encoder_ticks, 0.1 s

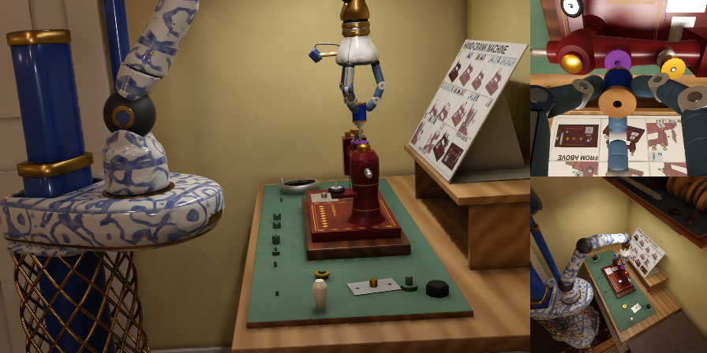R joints -21 26 8 81 -4 73 -53, 498 237 301, 1 -1 -100, 13 99 0, 27, tips 0 -23 146, 19 10 146, -18 10 146. Torso joints 518. Base. Camera 888 -1104 482, -41 88 -23, 91 41 -7
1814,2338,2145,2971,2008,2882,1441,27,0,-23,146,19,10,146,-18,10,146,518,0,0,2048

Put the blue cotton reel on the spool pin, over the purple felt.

1815,2341,2145,2979,2007,2872,1440,12,0,-16,143,11,6,143,-10,4,142,518,0,0,2048
